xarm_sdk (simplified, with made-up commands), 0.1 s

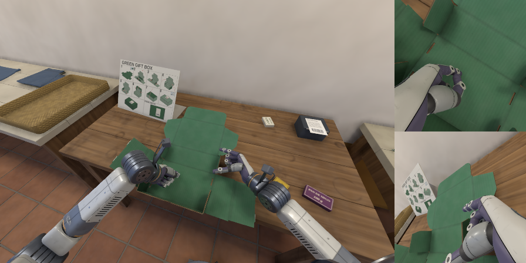R 467 -141 96, 42 89 -20, 90 -44 -8, 71, tips 15 -12 123, 15 106 124, 6 43 74, -9 41 66, -21 39 60. L 416 21 44, -26 -66 -71, -75 -33 58, 0, tips 32 -78 94, 28 -108 123, 6 -41 64, -10 -37 59, -22 -37 55. Base. Head -7 45. Camera 126 -10 603, 71 -9 -70, -12 -99 0
right.set_servo_cartesian([466.7, -140.9, 96.1, -159.6, -77.5, 44.1])
right.set_gripper_position(633)
right.move_thumb(15.3, -12.1, 123.0)
right.move_index(15.2, 105.6, 123.7)
right.move_middle(6.3, 43.1, 74.0)
right.move_ring(-9.5, 40.5, 65.7)
right.move_little(-21.1, 38.7, 59.9)
left.set_servo_cartesian([416.1, 21.1, 44.0, 140.8, -24.1, -48.1])
left.set_gripper_position(0)
left.move_thumb(32.4, -78.3, 94.1)
left.move_index(28.4, -107.9, 123.1)
left.move_middle(5.6, -40.5, 64.0)
left.move_ring(-9.9, -37.5, 59.1)
left.move_little(-22.0, -37.5, 54.8)
base.move(0.0, 0.0, 0.0)
head.move(-7.1, 44.7)

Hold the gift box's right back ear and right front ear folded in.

right.set_servo_cartesian([469.5, -141.0, 93.8, -159.4, -77.4, 43.8])
right.move_thumb(15.2, -12.2, 123.4)
right.move_index(15.4, 105.4, 123.8)
right.move_middle(6.5, 42.3, 73.3)
right.move_ring(-9.5, 40.3, 65.1)
right.move_little(-21.0, 38.6, 59.4)
left.set_servo_cartesian([415.0, 22.6, 29.6, 137.9, -21.4, -46.8])
left.move_thumb(32.3, -78.5, 93.9)
left.move_index(20.4, -124.2, 115.0)
left.move_middle(5.6, -40.6, 64.0)
left.move_ring(-9.9, -37.7, 59.0)
left.move_little(-21.2, -36.9, 55.0)
base.move(0.1, 0.0, 0.0)
